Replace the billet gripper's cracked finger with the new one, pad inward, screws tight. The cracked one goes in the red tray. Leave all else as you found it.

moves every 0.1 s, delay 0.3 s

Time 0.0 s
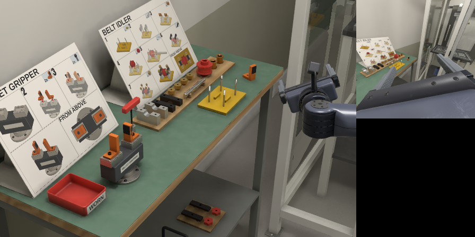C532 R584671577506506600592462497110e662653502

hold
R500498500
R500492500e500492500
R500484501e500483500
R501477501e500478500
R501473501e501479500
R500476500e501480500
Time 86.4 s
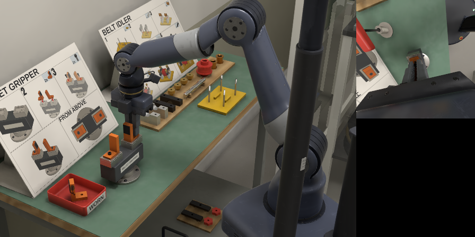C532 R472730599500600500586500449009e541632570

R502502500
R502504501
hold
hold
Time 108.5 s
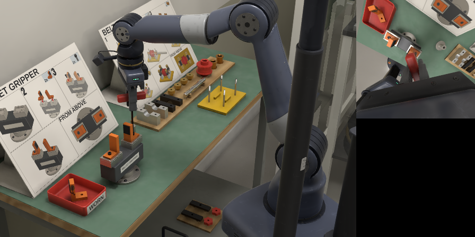C532 R472709599499600500471500596017e547629567

R501493500500496500500
R501493500500475500500
R502496500500453501500
R502498500500443501500
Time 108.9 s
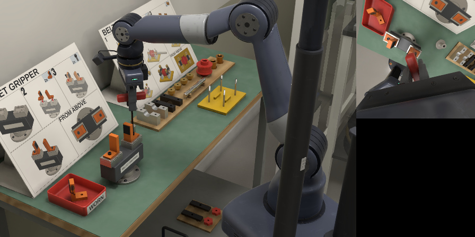C532 R472708599499600500471500596017e547629567

R502499500500442500500
R501500500500442500500
R501500500500441500500
R501499501500441500500
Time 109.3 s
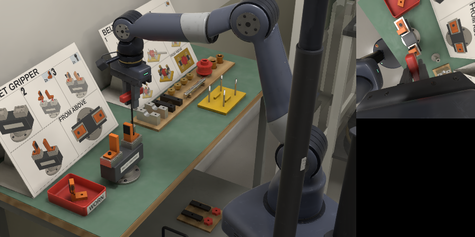C532 R472707599499600499418499557017e548628567

R501499500499441500500
R501499500499440500500
R502500500500441501500
R502500500500441501500
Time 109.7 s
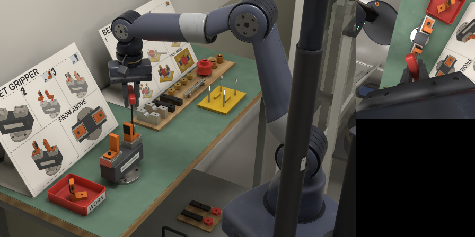C532 R472707599500600499404500472017e547629567

R502499500500440500500
R501499500500441500500
R501500500500441500500
R502500500500441500500
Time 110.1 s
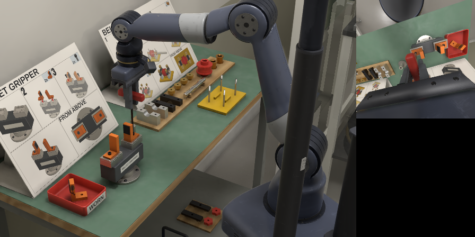C532 R472707599501600499471500404017e547629567

R502499500500441501500
R501499501500441501500
R501499501500440500500
R501499500500441500500
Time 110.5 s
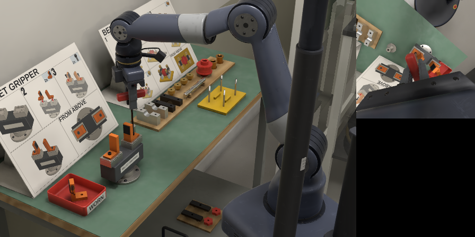C532 R472707599501600500556500417017e547629567

R501499500500441501500
R501499500500441501500
R501499500500441500500
R501500500500440500500
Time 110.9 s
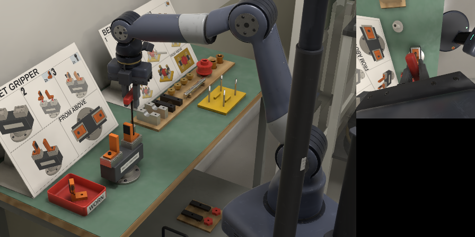C532 R472707599501600501598499481017e547629567

R501500500500445500500
R502502500500465501500
R502505500500492501500
R502504500500522500500
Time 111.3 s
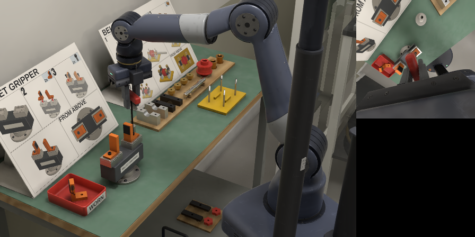C532 R472708599500600501570499571017e547629567

R501501501500545499500
R501500500500555499500
R502500500500558500500
R502500500500558500500
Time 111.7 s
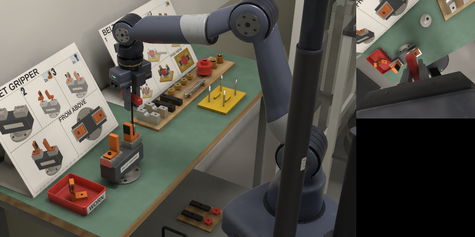C532 R472709599500600501585500553017e547629567

R502500500500557500500
R501500500500557499500
R501500500500557499500
R501500500500558500500
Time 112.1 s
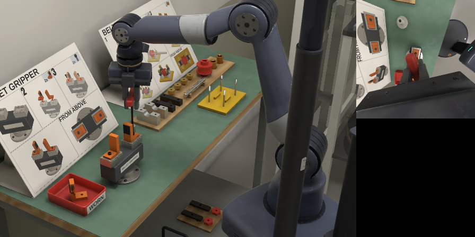C532 R472709599500600501595500470017e547629567

R502500500500558500500
R501500500500556500500
R501500500500557500500
R501500500500557500500
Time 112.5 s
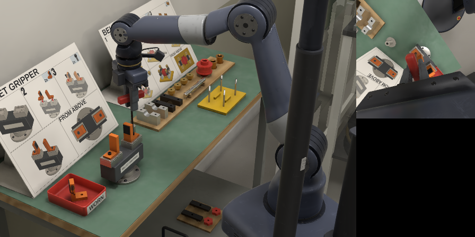C532 R472709599501600500540500408017e547629567

R501500500500557500500
R501500500500558500500
R501500500500558500500
R501500500500556500500
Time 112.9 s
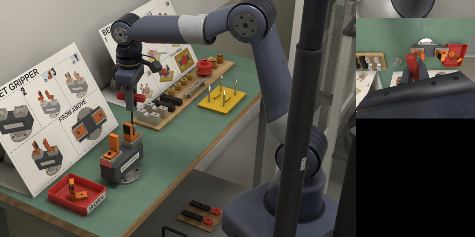C532 R472709599501600500467500406017e546629567

R501500500500557500500
R501500500500557500500
R501500500500553500500
R501500500500534500500
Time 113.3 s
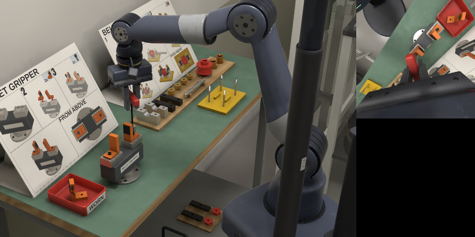C532 R472709599500600499407500464017e547629567

hold
hold
hold
R501497500
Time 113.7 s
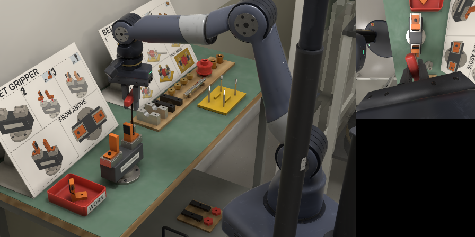C532 R472709599500600499403500525017e547629567

R501493500500496500500
R502493500500477501500
R502496500500455501500
R501498501500445500500
R501499501500444500500
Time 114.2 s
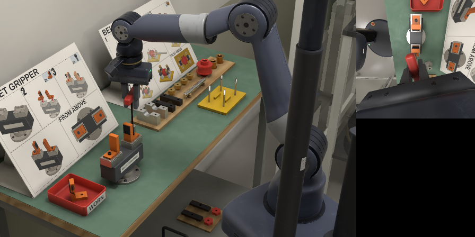C532 R472707599500600499402500519017e547629567

R501500500500443500500
R502500500500442500500
R501499500500442500500
R501499500499444500500
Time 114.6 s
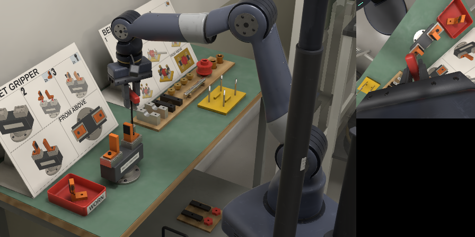C532 R472707599501600499426500433017e547629567

R502500500499443500500
R502500500500444501500
R502499500500442501500
R501499500500442500500
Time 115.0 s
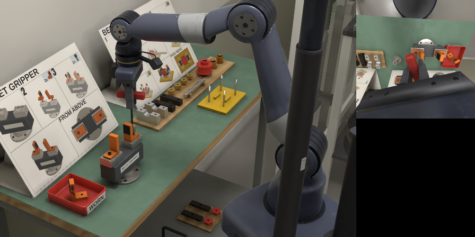C532 R472707599502600499491500400017e546629567

R501499500500444500500
R501500500500443501500
R501500500500443501500
R501499501500443501500
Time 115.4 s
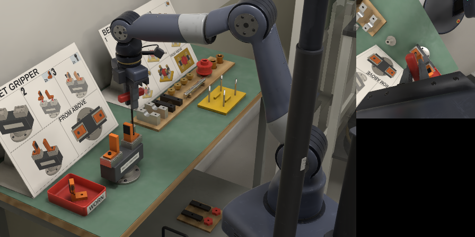C532 R472707599502600501570499429017e547629567

R501499501500442500500
R502499500500442500500
R501499500500443500500
R501500500500447501500
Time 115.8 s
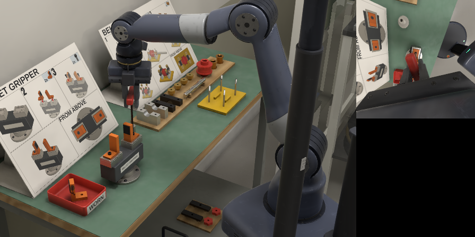C532 R472707600500600501599500517017e547629567

R501503500500467501500
R502504500500492500500
R502503500500522500500
R501501500500545500500
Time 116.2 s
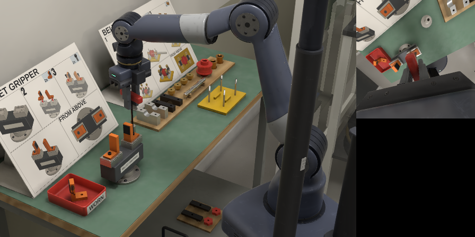C532 R472708600499600501566500575017e547629567

R501500500500555499500
R501500500500557499500
R502500500500556500500
R502500500500558500500
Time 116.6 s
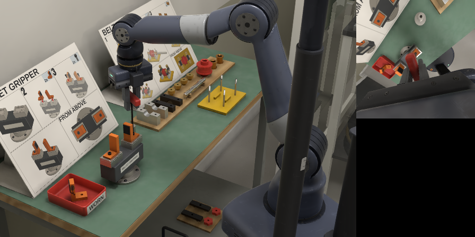C532 R472709599500600501591500543017e547629567

R502500500500557500500
R501500500500557500500
R501500500500557500500
R501500500500557500500
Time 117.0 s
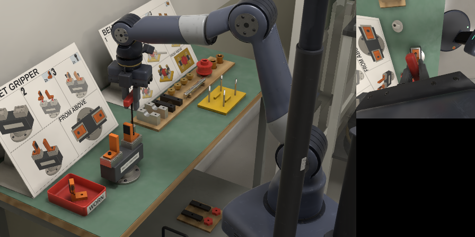C532 R472709599501600501587500450017e547629567

R501500500500557500500
R501500500500558500500
R501500500500557500500
R501500500500557500500
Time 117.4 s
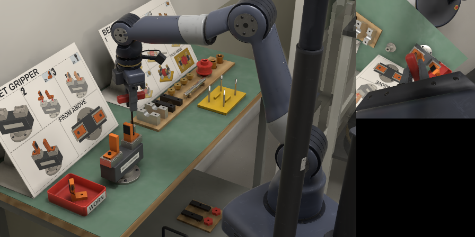C532 R472709599501600500519500402017e546629567

R501500500500558500500
R501500500500557500500
R501500500500557500500
R501500500500557500500
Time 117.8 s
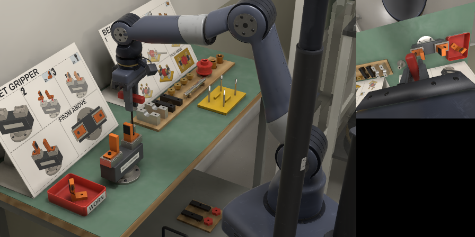C532 R472709599501600499438500421017e546629567

R501500500500558500500
R501500500500553500500
R501500500500533500500
R501500500500512500500
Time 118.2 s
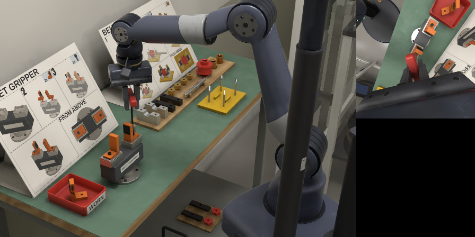C532 R472709599500600499401500485017e547629567

hold
hold
R502497500
R502494500500496501500
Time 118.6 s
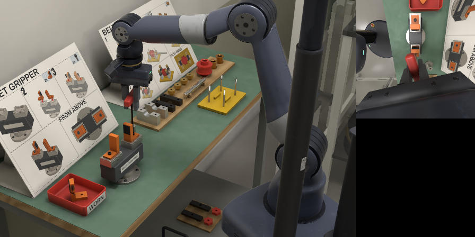C532 R472709599500600499403500525017e547629567

R502493500500477501500
R501495500500455500500
R501498501500444500500
R501499501500443500500
R501499500500443500500
